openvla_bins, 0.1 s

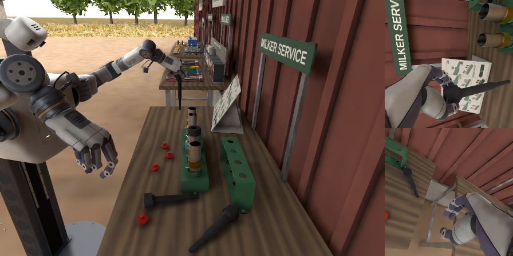R -207 89 519, -3 91 42, 98 12 -19, 24, tips 15 27 124, 24 66 125, 6 67 125, -10 40 66, -21 39 59. L -70 -281 1306, 33 38 87, -88 -21 42, 31, tips 16 -21 124, 24 -67 125, 7 -67 125, -10 -43 56, -22 -42 51. Base. Camera 641, 1 -90 -43

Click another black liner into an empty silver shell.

128 128 128 128 128 128 65 128 128 128 128 128 128 128 128 128 128 128 128 128 128 128 135 125 111 128 128 128 43 128 128 128 128 128 128 128 128 128 128 128 128 128 128 128 128 128 128
